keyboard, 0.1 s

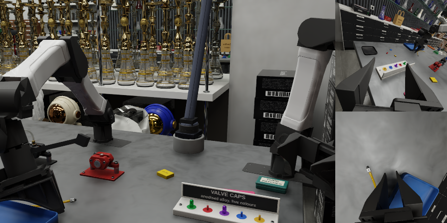R -222 345 610, 31 93 -17, 28 -27 -92, 24. L 253 236 604, -84 13 -53, -54 -15 83, 75. Camera 363, 0 23 97, 100 0 0

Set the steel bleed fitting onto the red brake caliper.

R> d1 w2
